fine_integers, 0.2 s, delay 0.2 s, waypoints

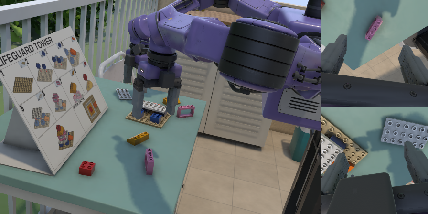R 558 -148 70, 0 0 -100, 80 -60 0, 94. L 389 230 162, 0 0 -100, -71 -70 0, 86. Base. Camera 221 988 515, 18 -90 -40, -96 -26 14
55757,-14846,6959,28107,13991,-88,9400,38886,22972,16181,28930,-12143,-35,8572,0,0,0

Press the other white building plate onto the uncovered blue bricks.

61440,-18198,5734,29995,9342,12,9400,38979,22917,16185,28928,-12141,-43,8572,-4,0,2
